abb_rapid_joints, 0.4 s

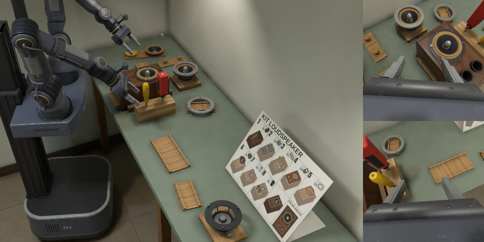R joints 18 1 21 134 94 -17 74, 439 -229 1019, 68 1 -73, 1 -100 0, 80. L joints 12 0 6 134 33 7 114, 429 205 1012, 65 -26 -72, -37 -93 1, 80. Torso joints 515. Base. Camera 502 -1731 2109, 7 77 -63, 100 -9 0
T_ROB_R: MoveAbsJ [17.6,0.7,21.1,133.9,93.9,-16.8,74.2], vmax, fine, tool0;
T_ROB_R: g_MoveTo 80.3;
T_ROB_L: MoveAbsJ [11.8,0.2,6.1,133.9,33.2,7.0,113.6], vmax, fine, tool0;
T_ROB_L: g_MoveTo 79.7;
Set_torso [515.4];
Set_base [0.0,0.0,0.0];

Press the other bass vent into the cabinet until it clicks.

T_ROB_L: MoveAbsJ [12.4,-0.1,5.9,131.3,5.4,7.8,143.6], vmax, fine, tool0;
Set_base [-0.1,0.0,0.0];
